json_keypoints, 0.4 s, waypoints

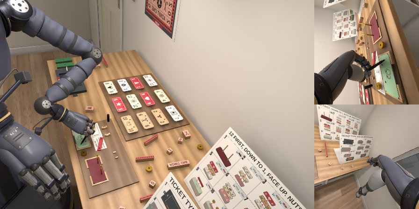R 572 -214 407, 0 0 -100, 100 0 0, 96, tips 15 -12 123, 21 106 124, 4 106 125, -13 107 122, -28 104 102. L 371 193 68, 14 63 -77, -98 22 0, 5, tips 15 -37 124, 24 -57 126, 6 -57 125, -9 -40 59, -20 -38 57. Base. Camera 880 -425 882, -24 73 -64, 92 39 10
{"right": {"points": [571.7, -214.3, 527.2, 513.6, -214.3, 407.2, 629.6, -214.3, 407.1], "thumb": [14.9, -12.0, 123.1], "index": [21.1, 105.6, 124.2], "middle": [3.9, 106.3, 125.3], "ring": [-12.5, 106.7, 121.6], "little": [-28.1, 104.4, 102.2]}, "left": {"points": [355.0, 117.7, 159.9, 359.3, 195.8, 68.0, 383.5, 190.4, 68.0], "thumb": [15.1, -37.2, 124.2], "index": [24.4, -56.8, 125.8], "middle": [6.0, -57.1, 125.4], "ring": [-9.5, -40.0, 58.8], "little": [-20.2, -38.0, 56.6]}, "base": [0.0, 0.0, 0.000]}

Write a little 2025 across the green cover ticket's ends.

{"right": {"points": [571.7, -214.2, 527.2, 513.6, -214.2, 407.2, 629.6, -214.2, 407.2]}, "left": {"points": [355.7, 121.4, 159.6, 362.4, 199.1, 67.8, 381.9, 194.8, 67.8], "thumb": [17.3, -57.0, 116.4], "index": [22.1, -46.8, 122.1], "middle": [5.4, -46.4, 120.3], "ring": [-9.6, -40.1, 58.7], "little": [-19.5, -38.0, 57.1]}}
